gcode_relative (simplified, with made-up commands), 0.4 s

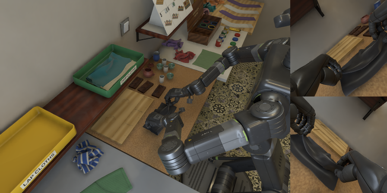R 456 -63 49, 20 6 -98, 96 18 20, 0, tips 16 43 122, 21 57 125, 5 56 124, -12 53 121, -28 55 110. L 469 131 55, 21 -7 -98, -96 19 -22, 0, tips 16 -44 122, 21 -57 125, 4 -54 124, -13 -52 122, -27 -54 109. Base. Camera 142 795 1047, 35 -60 -72, -87 -50 0

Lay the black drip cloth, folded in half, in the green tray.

T1 G91 G1 X6.5 Y0.4 Z-14.9 A0.1 B-1.5 C0.0 S0.0
T2 G91 G1 X7.2 Y0.5 Z-16.3 A-0.5 B-2.7 C-0.1 S0.0
